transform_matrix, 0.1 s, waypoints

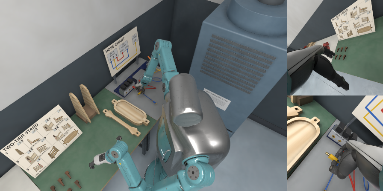R 179 -554 93, -12 25 -96, 59 -76 -27, 1, tips 18 35 106, 19 57 106, 7 45 63. L 469 62 286, 0 0 -100, -100 0 0, 96, tips 15 12 123, 21 -106 124, 4 -106 125. Base. Camera 294 417 1315, -9 -61 -79, -99 15 0
right matrix: 0.799 0.588 -0.125 0.179 0.599 -0.762 0.245 -0.554 0.049 -0.271 -0.961 0.093; gripper: 0.001; thumb: 0.018 0.035 0.106; index: 0.019 0.057 0.106; middle: 0.007 0.045 0.063
left matrix: 0.000 -1.000 0.000 0.469 -1.000 0.000 0.001 0.062 -0.001 0.000 -1.000 0.286; gripper: 0.096; thumb: 0.015 0.012 0.123; index: 0.021 -0.106 0.124; middle: 0.004 -0.106 0.125
base: 0.000 0.000 0.000

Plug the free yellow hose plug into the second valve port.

right matrix: 0.954 0.300 -0.015 0.182 0.296 -0.932 0.209 -0.561 0.048 -0.203 -0.978 0.092; gripper: 0.000; thumb: 0.021 0.054 0.094; index: 0.023 0.040 0.096
left matrix: 0.000 -1.000 0.000 0.469 -1.000 0.000 0.000 0.062 0.000 0.000 -1.000 0.286
base: -0.001 -0.001 0.000
